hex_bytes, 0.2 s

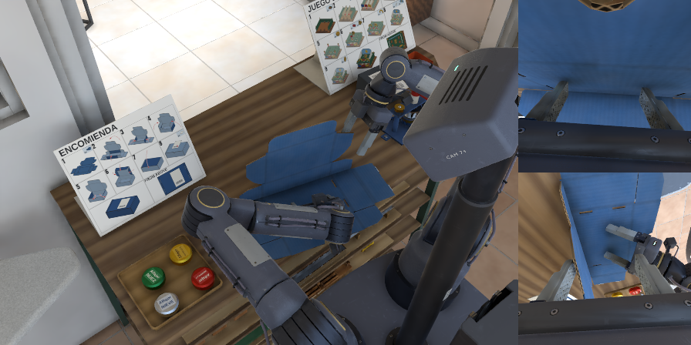R 211 966 938, -36 90 -24, 37 -10 -93, 75. L 105 1132 866, -19 61 77, -97 0 -25, 90. Base. Camera 1150, -3 76 65, 100 3 0

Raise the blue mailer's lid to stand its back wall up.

7B66027C87A17DF91C51D8008008008008008002EC800800800
